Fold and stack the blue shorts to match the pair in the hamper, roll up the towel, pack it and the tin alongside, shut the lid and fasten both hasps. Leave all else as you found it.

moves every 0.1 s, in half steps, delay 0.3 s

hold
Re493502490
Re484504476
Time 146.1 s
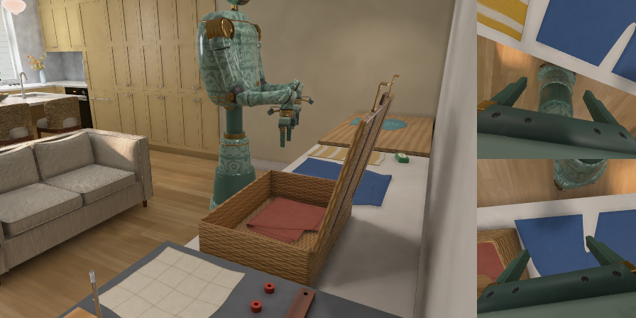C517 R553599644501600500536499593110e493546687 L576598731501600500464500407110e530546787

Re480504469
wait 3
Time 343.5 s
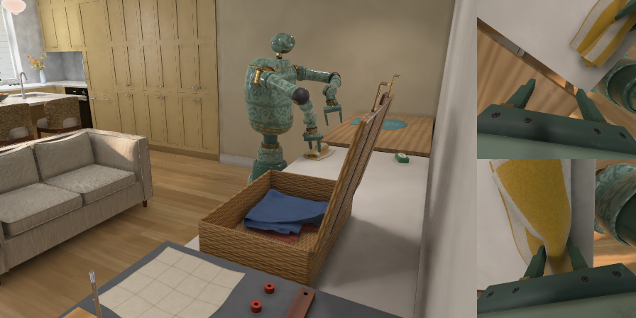C517 R619648774523597503414519547040e580553718 L656612814519598489403520515079e669544887

R500500500500500500492
R500500500500500503500
R502500501502500504492
R502500501504500505500
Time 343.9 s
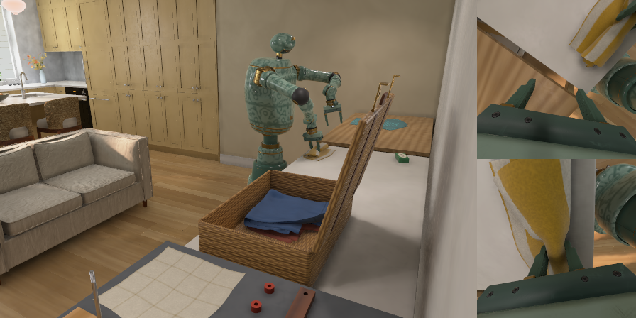C517 R618648773523597503414519547024e580553718 L656612814519598489403520515079e669544887

R501500498504500508500
R501500498508500516500
R500500500514502525497e506490502
R500500500516502529500e502502501
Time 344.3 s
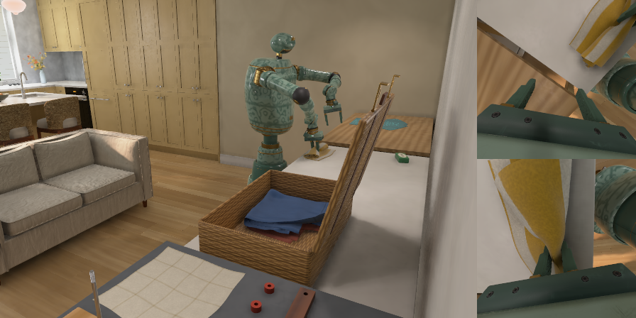C517 R619648773520598505413516547018e581553718 L656612814519598489403520515079e669544887

R501498498516500529500
R501498498518500530500
R504496498518500530500
R503496500518500530500
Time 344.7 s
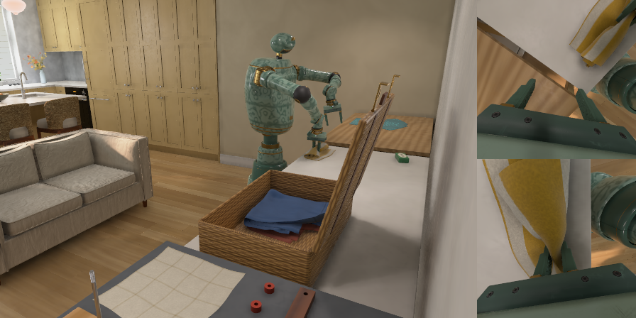C517 R619648773503599513412496548018e582551718 L656612814519598489403520515079e669544887

R503496500516500529500
R503498500516500529500
R501496498517500527500
R500496500516500526500
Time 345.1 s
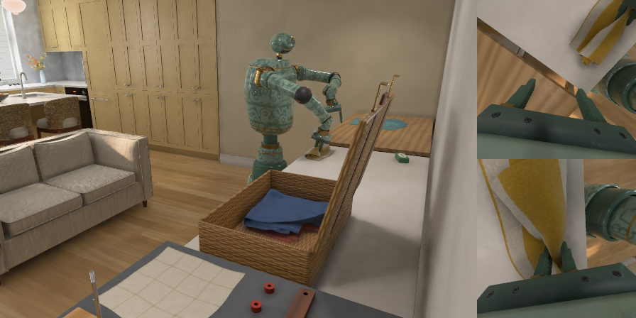C517 R620647773482595525416472546018e584552720 L656612814519598489403520515079e669544887

R500496500514500528500
R503496500514500528500
R503496500516500526500
R503496500514502525500e514538545
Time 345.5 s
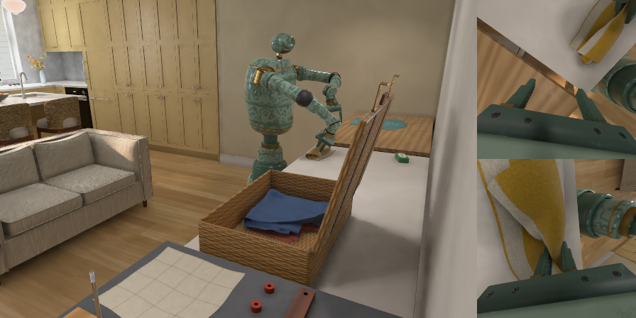C517 R620646772464586535424451541018e586557725 L656612814519598489403520515079e669544887

R503496500513502527500
R501498498514500528500e520548574
R501498498514498525500
R497500500508500516500
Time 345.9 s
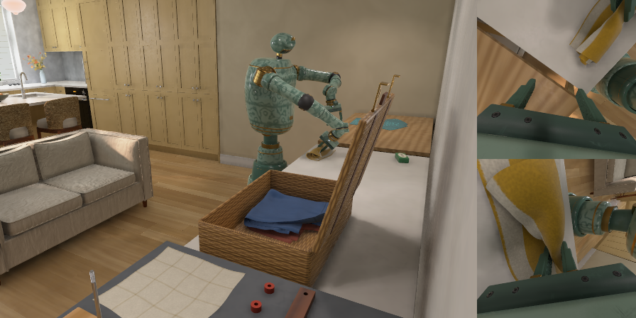C517 R621645772448573544435433536018e590564733 L656612814519598489403520515079e669544887

hold
hold
hold
R500498500
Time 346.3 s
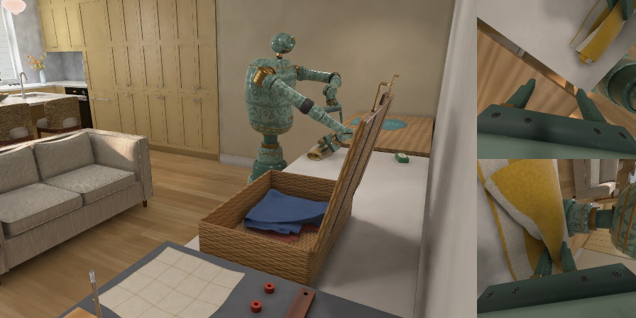C517 R622645772439561550446421530017e594572748 L656612814519598489403520515079e669544887

L497500498500502500503
L478508482494508501500
L459518465489514502500
L450524456488518503500
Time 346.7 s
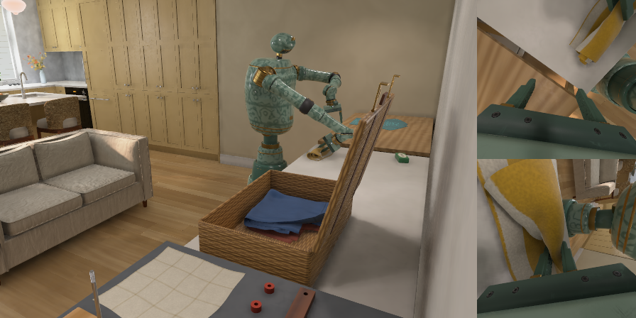C517 R621645772439562549446422530017e594572748 L656612814519598489403520515079e669544887

L453524456488520503500
L456524458486520505500
L458526460485520504503
L459528461485520504500
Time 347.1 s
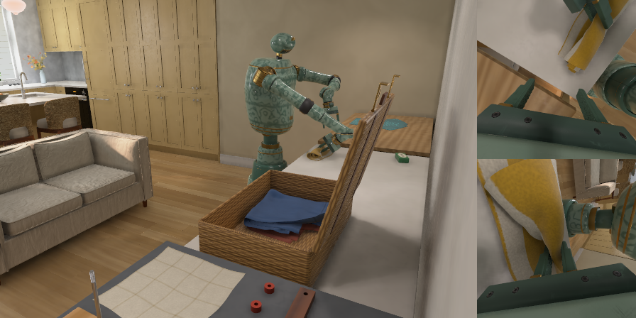C517 R621645772439562549446422530017e594572748 L648616807516597480405520523082e668548883

L462528460485520504500
L467528461488518503500
L468530462490516503500
L470534463493512503500
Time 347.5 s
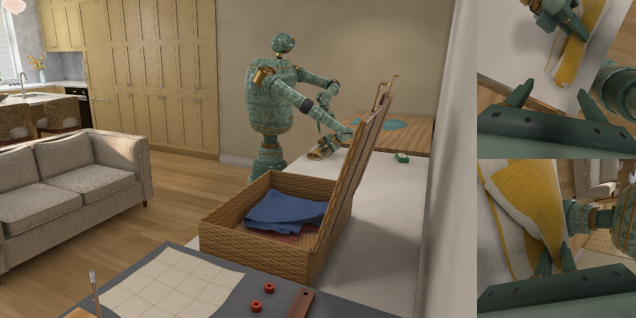C517 R621645772439562549446422530017e594572748 L639622798509595469409520535085e666556879

L473536466494510501500
L478536469496508502500
L482538474496508502500
L486538478
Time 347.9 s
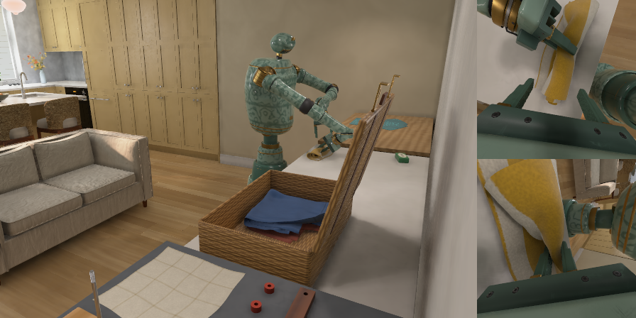C517 R621645772439562549446422530017e594572748 L633629790504593463412521543085e663563874

L492538484
L495538486
L497538488
L497532490
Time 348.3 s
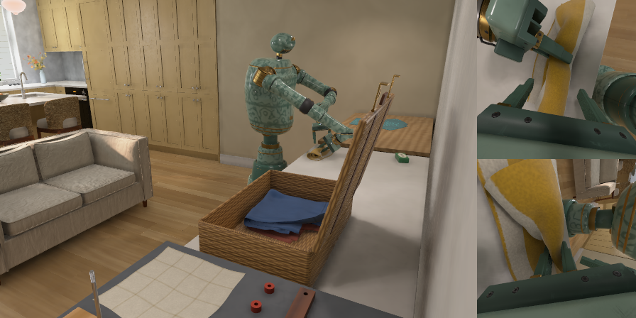C517 R621645772439562549446422530017e594572748 L629637784501592461414521547085e659569869

L499522494500500500490
L498514496
L498508499500500500485
L498504499500500503500
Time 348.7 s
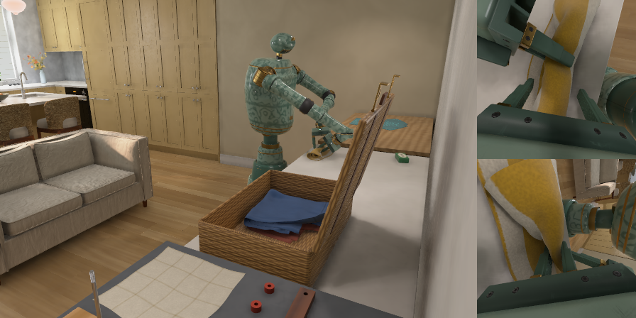C517 R621645772439562549446422530017e594572748 L629645782501592461414521547085e656573867

L500502500500500503491
L500502500
L500502500500500500490
L500502500502500501500
